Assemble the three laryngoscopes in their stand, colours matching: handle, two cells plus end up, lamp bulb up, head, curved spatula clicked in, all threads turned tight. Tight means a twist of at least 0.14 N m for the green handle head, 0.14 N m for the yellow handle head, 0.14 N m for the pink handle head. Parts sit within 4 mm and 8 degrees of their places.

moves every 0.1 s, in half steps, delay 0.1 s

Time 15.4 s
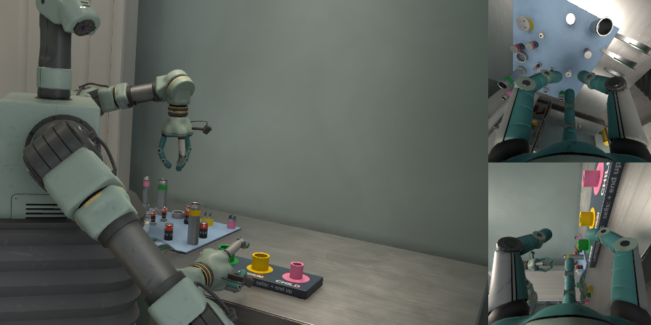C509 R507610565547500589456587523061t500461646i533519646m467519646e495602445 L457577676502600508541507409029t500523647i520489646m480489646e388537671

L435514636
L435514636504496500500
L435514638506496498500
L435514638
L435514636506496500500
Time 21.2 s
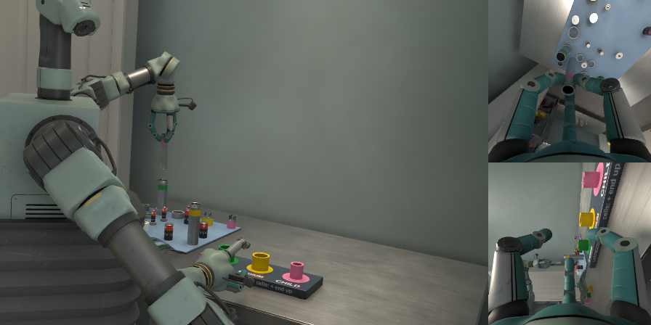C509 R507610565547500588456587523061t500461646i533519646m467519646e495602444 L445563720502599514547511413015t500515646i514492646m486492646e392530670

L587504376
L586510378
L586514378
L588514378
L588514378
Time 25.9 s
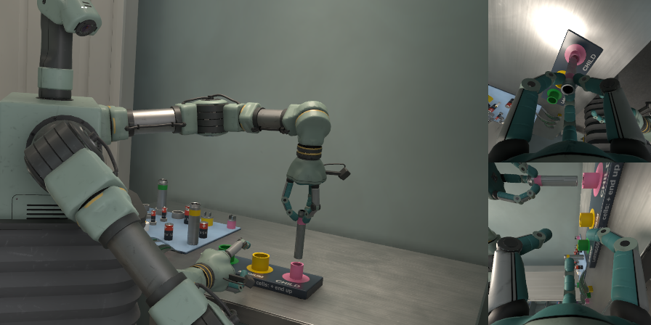C509 R507610564547500588456587523061t500461646i533519646m467519646e495602444 L546588588501599511547509412015t500515646i514492646m486492646e483534616

L498522500
L496526500
L496530500
L496534500
L496534500
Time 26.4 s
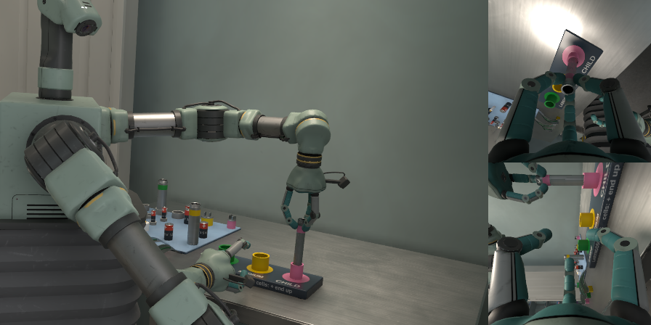C509 R507610564547500588456587523061t500461646i533519646m467519646e495602444 L546594588500600509547508412015t500515646i514492646m486492646e483538616

L496532500
L496526502
hold
L496508502
hold
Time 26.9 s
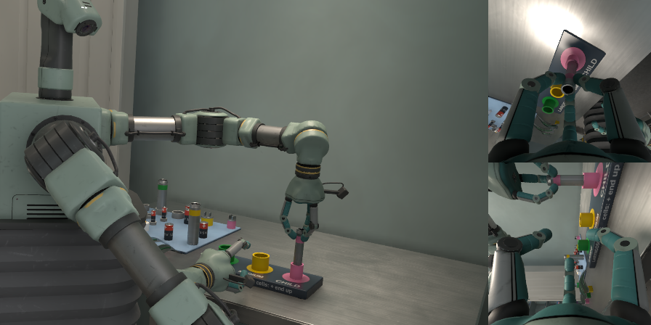C509 R507610564547500588456587523061t500461646i533519646m467519646e495602444 L546600588500600509547508412015t500515646i514492646m486492646e483542617

Li483511489m519509489
hold
hold
L498496500t500493496i491506495m510505495
L498494500t500501500i499500500m500501500
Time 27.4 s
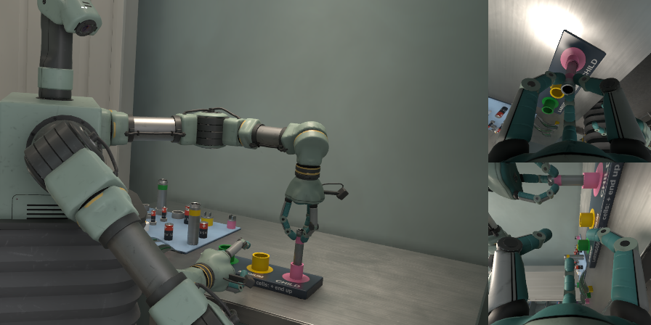C509 R507610564547500588456587523061t500461646i533519646m467519646e495602444 L546600588500600509547508412015t500515646i514492646m486492646e483542617

Lt500501500i501499500m499500500
Lt500502500i502498500m498499500
Lt500503500i503498500m497498500
Lt500505500i504498500m496497500
Lt500505500
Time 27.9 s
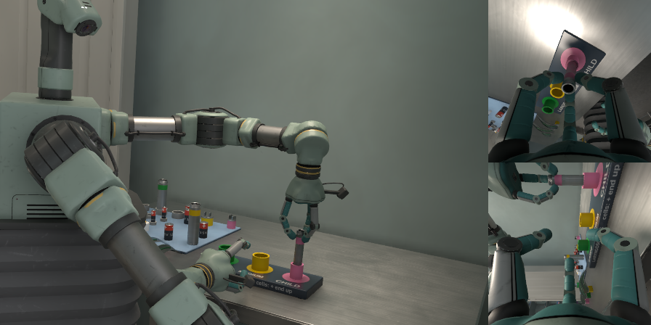C509 R507610564547500588456587523061t500461646i533519646m467519646e495602444 L546600588500600509547508412022t500519646i517490646m483491646e483542617

hold
L496492502
L496466502i501499500
L492438505t500505500i504497500m496497500
L466428530t500506500i505497500m495497500e482460535
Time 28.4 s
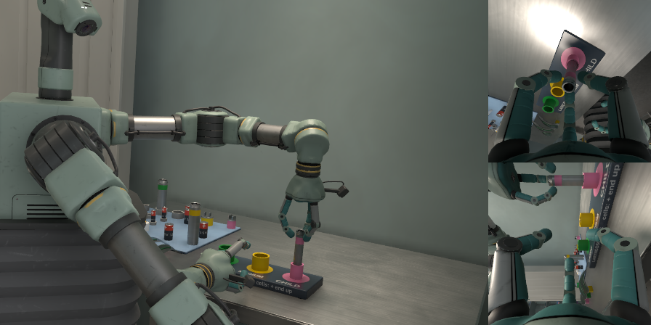C509 R507610564547500588456587523061t500461646i533519646m467519646e495602444 L546598588500600509547508412030t500523646i520488646m480489646e483541617

L438436558498500500500e461474576
L410460588e434490614
L395478603496500500500
L386494611496500502500
L384498610494500502500
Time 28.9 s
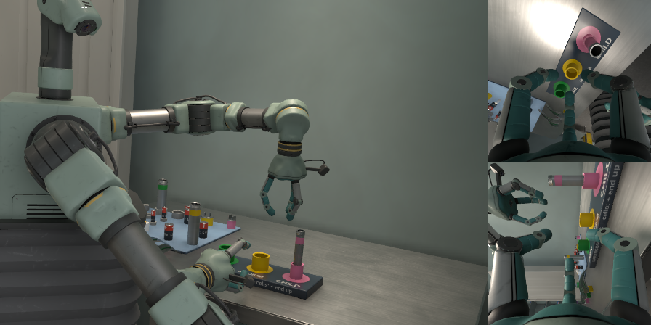C509 R507610564547500589456587523061t500461646i533519646m467519646e495602444 L533589601501600508547506412041t500529646i525486646m475486646e475536632

L384500608
L384502608496498502500
L384502608496500502500
L386502609496500502500
L386502609496500502500
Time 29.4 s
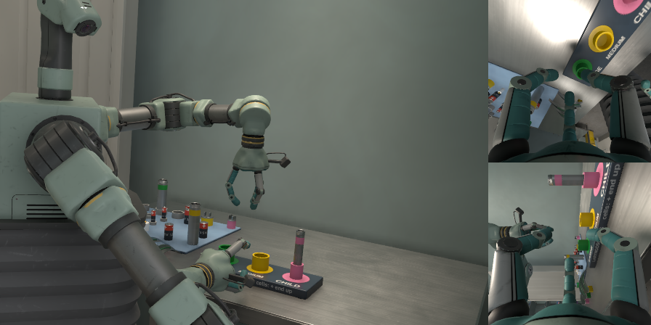C509 R507610564547500589456587523061t500461646i533519646m467519646e495602444 L511589622501600504547504412041t500529646i525486646m475486646e453537654

L386502609496500502500
L386502609496500502500
L387502607496500502500
L389504605496500502500
L395510597
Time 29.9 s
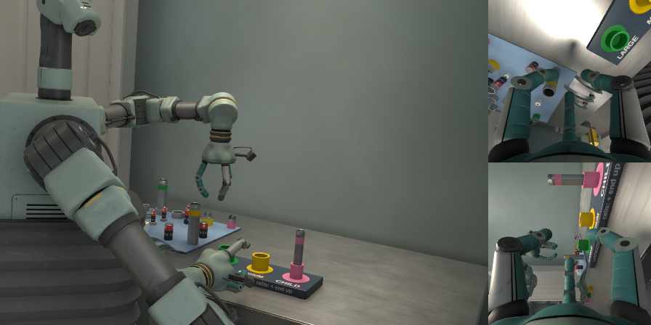C509 R507610565547500589456587523061t500461646i533519646m467519646e495602444 L489590644500600501547501412041t500529646i525486646m475486646e426538668

L421526573498500500500
L449538547498500500500
L475534520
L489520507
hold
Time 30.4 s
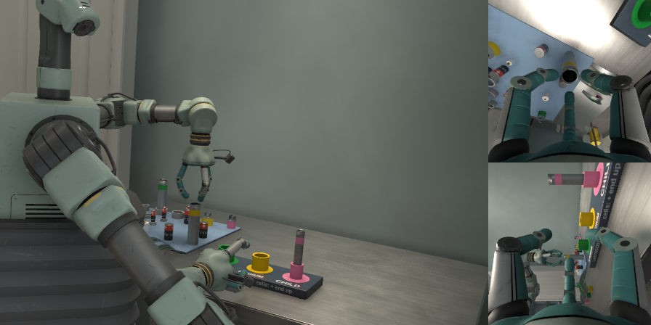C509 R507610565547500589456587523061t500461646i533519646m467519646e495602444 L476596656500600499547499412041t500529646i525486646m475486646e408541671

hold
hold
hold
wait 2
L500496494
hold
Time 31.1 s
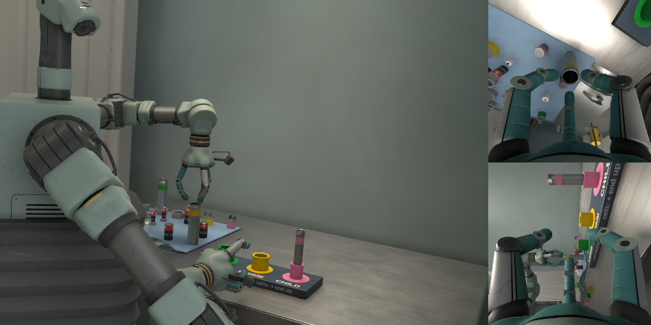C509 R507610565547500589456587523061t500461646i533519646m467519646e495602444 L476596656500600499547499412041t500529646i525486646m475486646e407542671

L500496494
hold
hold
L498510496
L498524496502500500500
L496534496
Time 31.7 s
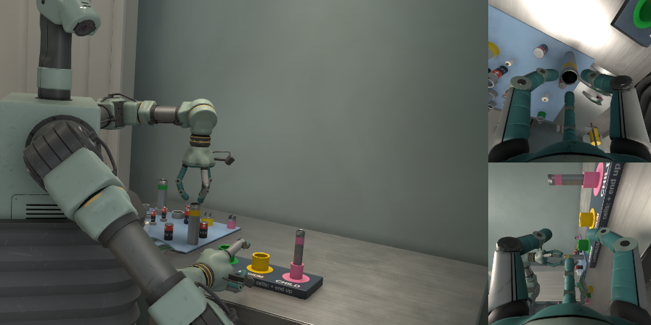C509 R507610565547500588456587523061t500461646i533519646m467519646e495602444 L476596656500600500547500412041t500529646i525486646m475486646e407542671

L496534498
L498530498
L498524498t500497500i497502500m503502500
L498516498i496502500m504502500
L498510498t500496500i496502500m504502500
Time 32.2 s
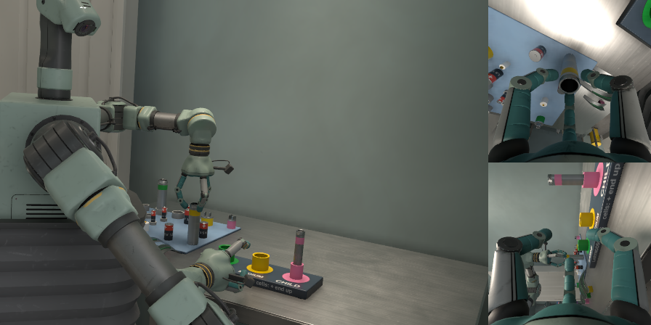C509 R507610565547500588456587523061t500461646i533519646m467519646e495602444 L476603656500600500547500412040t500528646i524486646m476486646e407544671

Lt500496500i496502500m504502500
Li496502500m504503500
Lt500496501i496502500m504503500
Lt500498500i497502499m503502499
Lt500492497i489507495m511506495
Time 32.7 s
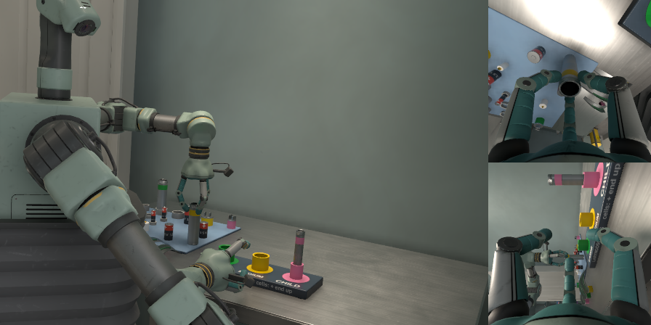C509 R507610565547500589456587523061t500461646i533519646m467519646e495602444 L476605656500600500547500412030t500523647i520488647m480489647e407545671

Lt500487493i482511490m518510490
L498494496t500485492i480512488m520511488
L498476496i481511489m519511489
L503452492
L516428477t500486494m518510490
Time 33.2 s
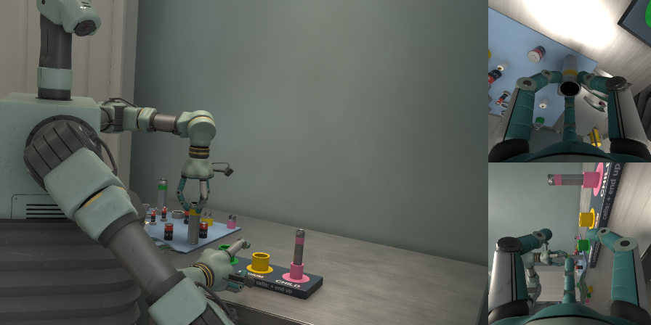C509 R507610565547500588456587523061t500461646i533519646m467519646e495602444 L476604656500600500547500412027t500522646i519489646m482490646e407545671

L535418454
L557424426
L577436405
L588450392
L592458386
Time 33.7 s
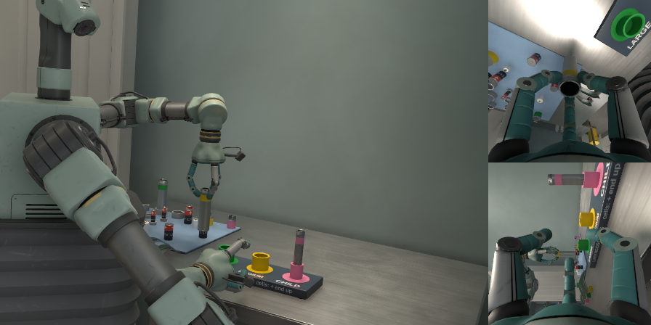C509 R507610565547500588456587523061t500461646i533519646m467519646e495602444 L485590645500600500547500412027t500522646i519489646m482490646e417540670

L592460384
L592460382
L592460382e631484431
L592462382
L592464382
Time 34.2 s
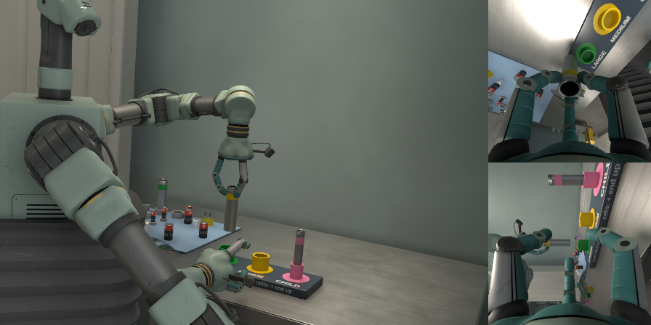C509 R507610565547500588456587523061t500461646i533519646m467519646e495602444 L504583623500600501547501412027t500522646i519489646m482490646e442535660

L590472384500500500500
L583494393
L572520407
L548540437
L527548464
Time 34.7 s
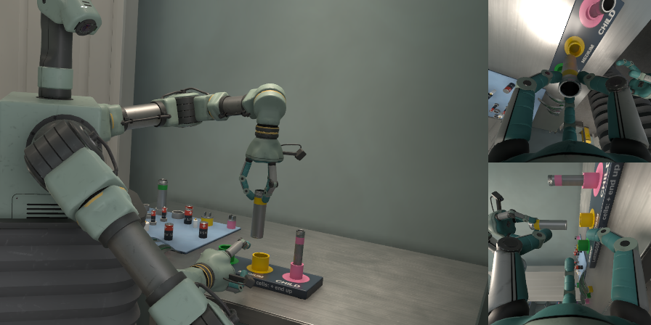C509 R507610564547500588456587523061t500461646i533519646m467519646e495602444 L521582602499600501547501412027t500522646i519489646m482490646e464533644

L509536487
hold
L498506500
hold
hold
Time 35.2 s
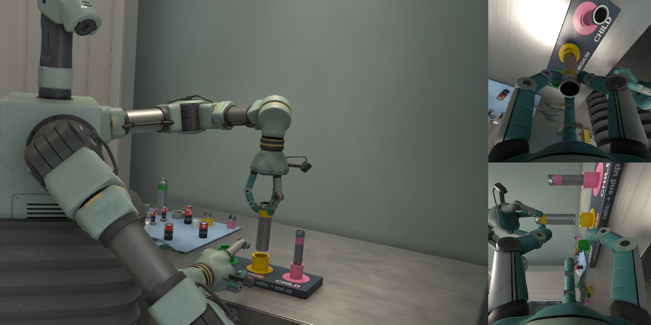C509 R507610564547500589456587523061t500461646i533519646m467519646e495602444 L524588600500600501547501412027t500522646i519489646m482490646e468537641

hold
Li482512489
L496498500
L494498502
hold
hold
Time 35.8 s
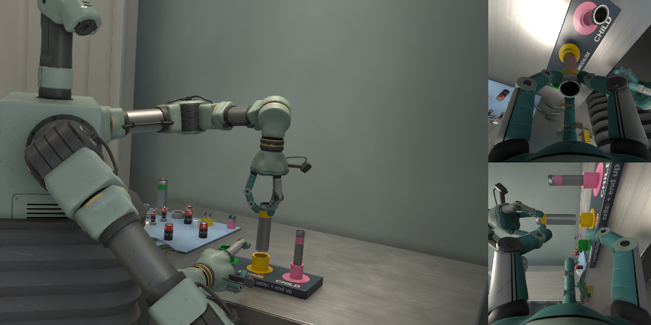C509 R507610564547500588456587523061t500461646i533519646m467519646e495602444 L524588600500600500547501412027t500522646i519490646m482490646e468537641

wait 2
L498506502
L496514502500500498500
L496522504
L496524502
L498526500
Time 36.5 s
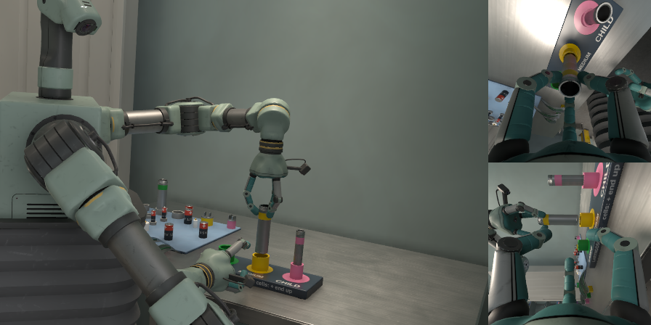C509 R507610564547500588456587523061t500461646i533519646m467519646e495602444 L523590600500600501547500412027t500522646i519490646m482490646e467539642

L498530500
L498534500
L498534500e502532500
L498530500
L496526500t500485493m517510491
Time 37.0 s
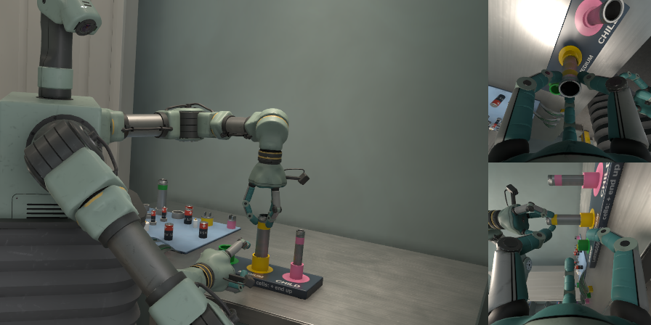C509 R507610564547500589456587523061t500461646i533519646m467519646e495602444 L523597600500600501547500412027t500522646i519490646m482490646e467544642

L496516500
hold
hold
hold
hold
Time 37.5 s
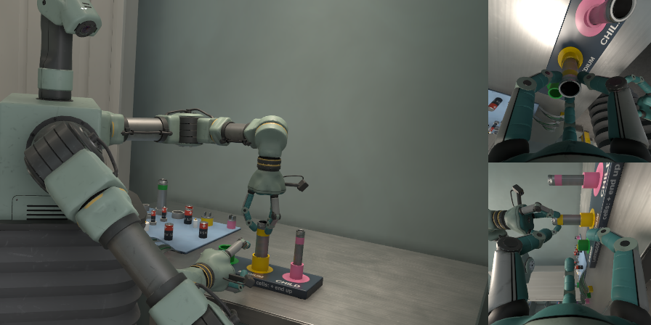C509 R507610564547500589456587523061t500461646i533519646m467519646e495602444 L523600600500600501547500412027t500522646i519490646m482490646e467546642

L498496498t500492497i490506495m509505496
L498494498t500501500i499500500m501500500
Lt500502500i501499500m499499500
L498494500t500502500i502499500m498499500
Lt500503500i503498500m497498500
Lt500505500i505497500m495497500
Lt500504500
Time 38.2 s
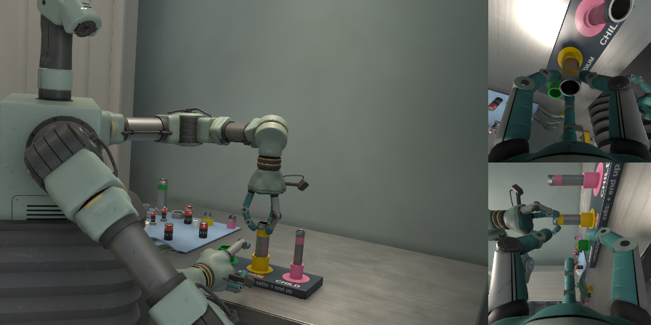C509 R507610564547500588456587523061t500461646i533519646m467519646e495602444 L523600600500600501547500412036t500527646i523487646m478487646e467546642

Lm496498500
L498492500
L498466500
L494438506i499500500m501500500
L476428534t500497499i495503498m505503498
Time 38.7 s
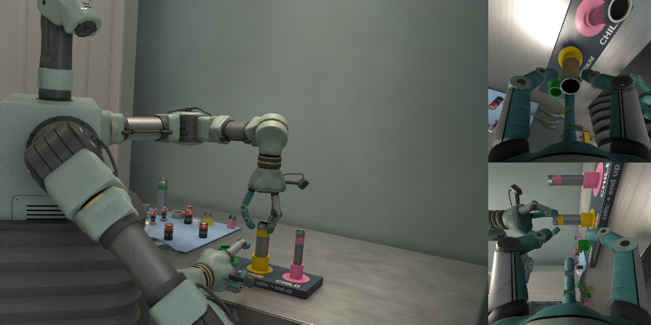C509 R507610564547500588456587523061t500461646i533519646m467519646e495602444 L523598600500600501547500412043t500529646i525486646m474485646e467545642

L453436569t500501500i499500500m501500500
L435458604t500496499i495503498m505503498
L424478623t500501501i502499501m498499501
L419492631500500500500e399498577
L419498633e393502573
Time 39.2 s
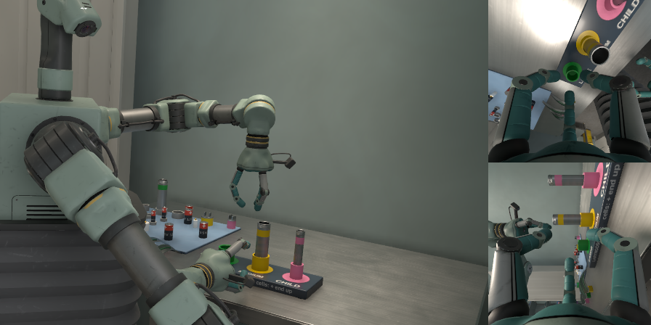C509 R507610564547500589456587523061t500461646i533519646m467519646e495602444 L514588616501600501547500412037t500528646i523487646m477487646e456538651

L419498631502500500500e391504565
L419498631i501499500
L417498631
L417500631502500500500
L417500631
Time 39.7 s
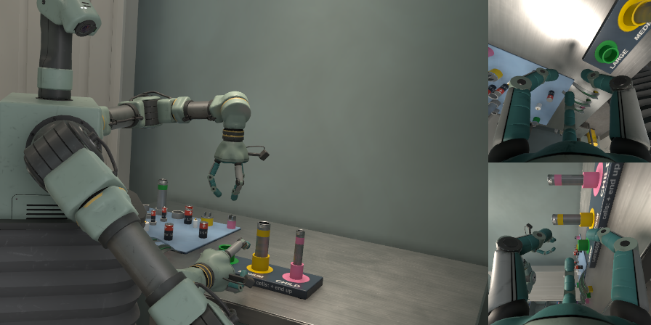C509 R507610565547500589456587523061t500461646i533519646m467519646e495602444 L498588642501600501547501412041t500529647i525486646m475486646e434538665

L419500631504500500500
L419498631
L419498631
L419498631
L419498631
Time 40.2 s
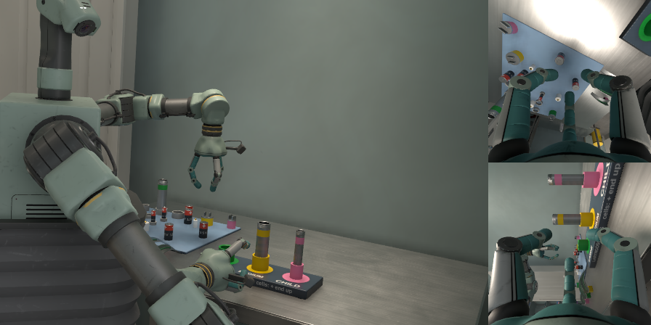C509 R507610565547500589456587523061t500461646i533519646m467519646e495602444 L483589668501600502547502412041t500529647i525485646m475486646e414538670

L417500631502500500500
L417498631
L417500631
L419498631504500500500
L419498631
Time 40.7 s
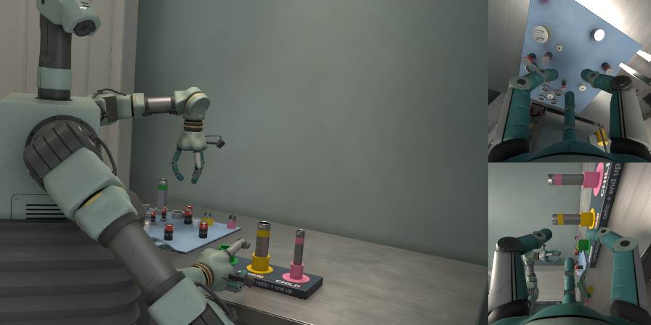C509 R507610565547500589456587523061t500461646i533519646m467519646e495602444 L467589694501600502547502412041t500529647i525485646m475486646e400539672

L419498631
L417498629
L419498629502500498500
L424502621
L428506613504500498500
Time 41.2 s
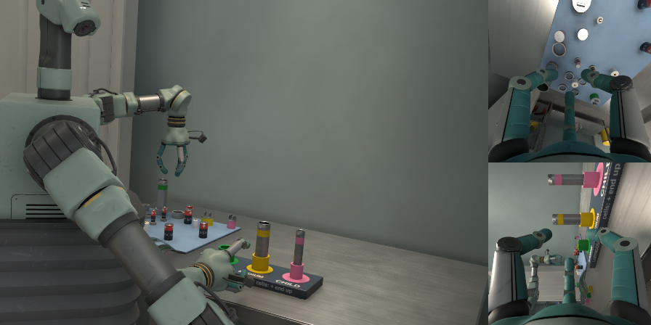C509 R507610565547500588456587523061t500461646i533519646m467519646e495602444 L451590720501600503547502412041t500529647i525485646m475486646e397539671

L442520588
L460534557
L478534529
L489522511
hold
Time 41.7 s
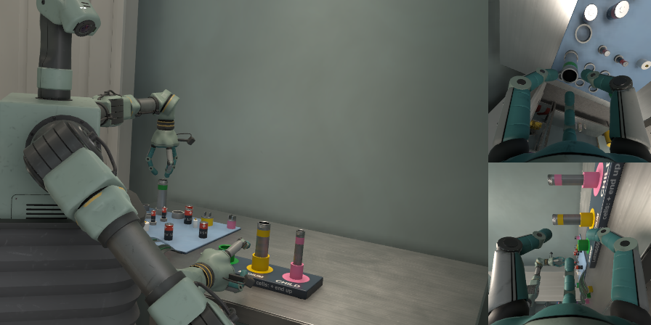C509 R507610565547500588456587523061t500461646i533519646m467519646e495602444 L442596735502600505547503412041t500529647i525485646m475486646e405540671

hold
hold
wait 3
L501496492
hold
L499494492
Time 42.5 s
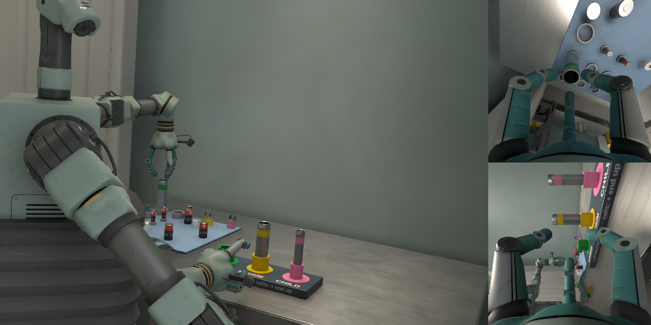C509 R507610565547500588456587523061t500461646i533519646m467519646e495602444 L442596735502600505547504412041t500529647i525485646m475486646e405540671

L498494494
hold
hold
L498512496
L496526496500500502500
L496536496
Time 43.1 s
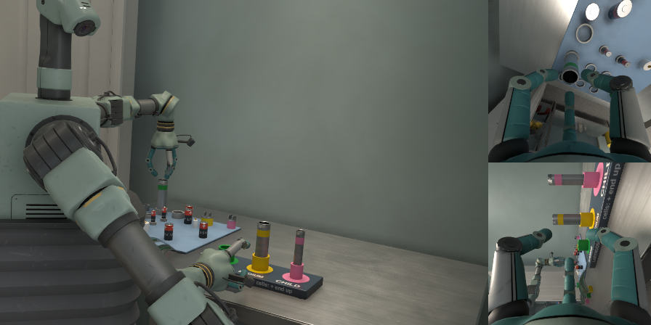C509 R507610565547500588456587523061t500461646i533519646m467519646e495602444 L442596735502600505547504412041t500529647i525485646m475486646e404540671

L496536496
L498530496
L498524496t500496500i497502500m503502500
L498516496t500495500i496502500m504502500
Lt500495500i496502500m504502500
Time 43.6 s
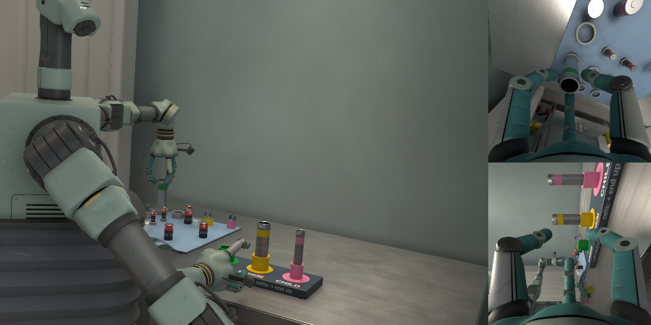C509 R507610565547500589456587523061t500461646i533519646m467519646e495602444 L442603735501600505547504412040t500528647i525486646m476486646e404543672

L498502496t500495500i496502500m504502500
Lt500495500i496502500m504502500
Lt500497500i496503500m504502500
Lt500497498i496503498m504503498
Lt500491496i488507494m512508494
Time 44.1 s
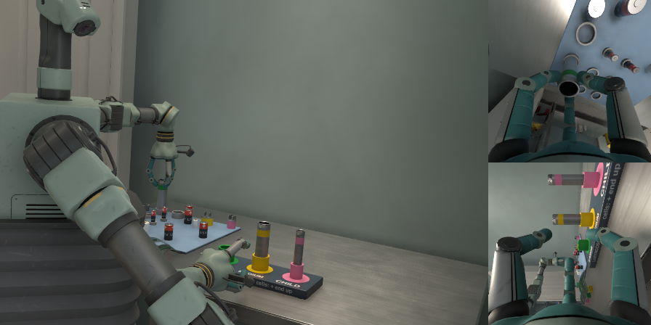C509 R507610565547500588456587523061t500461646i533519646m467519646e495602444 L442605735501600505547504412030t500522647i520488647m480488647e404544672

Lt500485492i481511489m519511489
L498494496t500484493i480511489m520511489
L498476496
L498452494
L503422484
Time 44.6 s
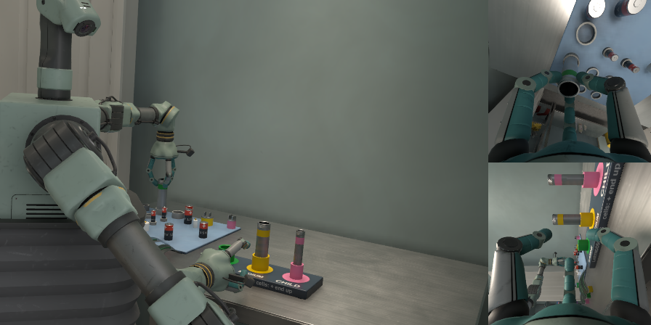C509 R507610565547500588456587523061t500461646i533519646m467519646e495602444 L442604735501600505547504412027t500520646i519489646m481489646e404544672

L512400467
L526404436
L540420407
L550446383
L557464370
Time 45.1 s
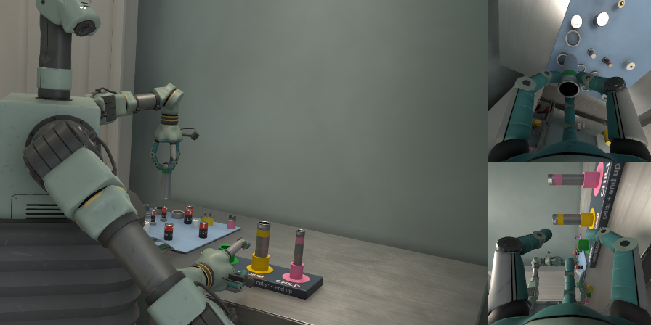C509 R507610565547500589456587523061t500461646i533519646m467519646e495602444 L447588725501600505547504412027t500520646i519489646m481489646e399539671

L559476364
L561482362
L559484362
L559484362
L559484362
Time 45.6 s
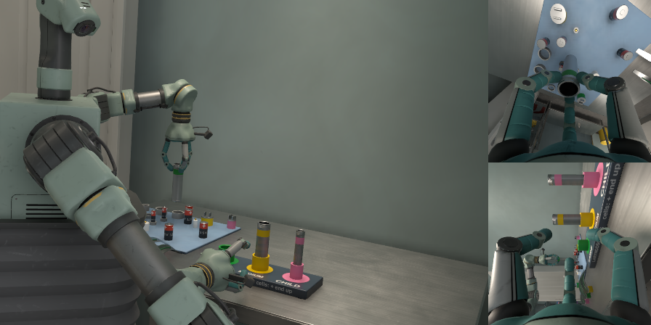C509 R507610565547500588456587523061t500461646i533519646m467519646e495602444 L459584700501600506547505412027t500520646i519489646m481489646e394539671

L559484362
L559484364
L561484364
L561484364
L561484364e577482493
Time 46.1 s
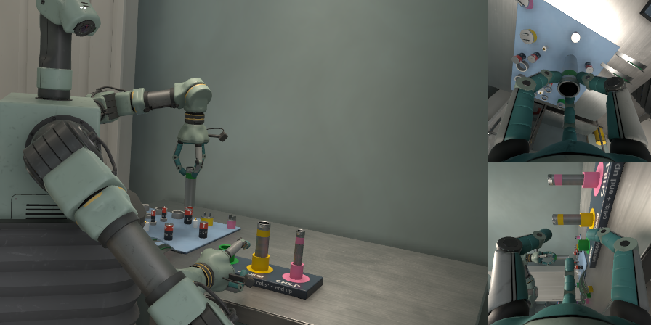C509 R507610565547500588456587523061t500461646i533519646m467519646e495602444 L471582674501600505547504412027t500520646i519489646m481489646e401538671

L559484362
L559484364
L559484362
L559484364
L559484364
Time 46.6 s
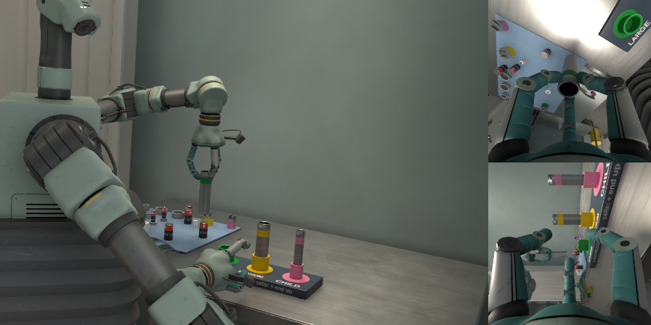C509 R507610565547500588456587523061t500461646i533519646m467519646e495602444 L484579648501600505547504412027t500520646i519489646m481489646e417534669

L559484364
L561488364
L559496366
L552518377
L543538397
